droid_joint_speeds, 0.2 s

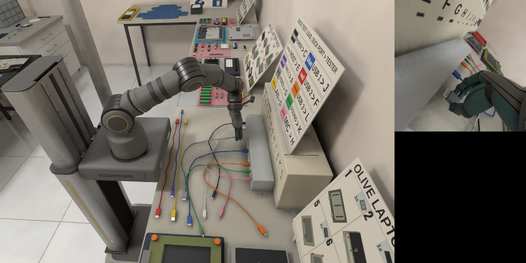R joints -11 60 36 81 119 -85 -23, 469 172 56, 5 0 -100, 0 -100 0, 15, tips 12 25 105, 21 52 105, 6 52 105. Torso joints 585. Base. Camera 391 -594 776, -10 74 -67, 100 8 -5

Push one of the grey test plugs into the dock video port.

[-0.01, 0.04, -0.01, -0.04, -0.01, 0.01, -0.01, 1.00, 0.000, 0.000, 0.000, 0.000, 0.000, 0.000, 0.000, 0.000, 0.000, 0.000, 0.000, 0.000, 0.00]
